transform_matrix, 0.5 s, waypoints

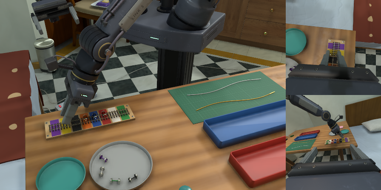R 447 -150 190, 47 83 -28, 84 -52 -13, 110. L 658 66 49, 38 -28 -88, -60 -80 0, 24. Camera 1018 539 523, -68 -43 -59, -54 84 0
right matrix: 0.255 0.843 0.474 0.447 0.180 -0.523 0.833 -0.150 0.950 -0.128 -0.285 0.190; gripper: 0.110
left matrix: 0.705 -0.602 0.376 0.658 -0.531 -0.799 -0.283 0.066 0.470 -0.001 -0.882 0.049; gripper: 0.024

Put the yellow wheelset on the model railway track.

right matrix: 0.254 0.843 0.474 0.447 0.180 -0.522 0.834 -0.150 0.950 -0.126 -0.284 0.190
left matrix: 0.700 -0.609 0.373 0.658 -0.538 -0.793 -0.285 0.054 0.469 0.000 -0.883 0.036; gripper: 0.022
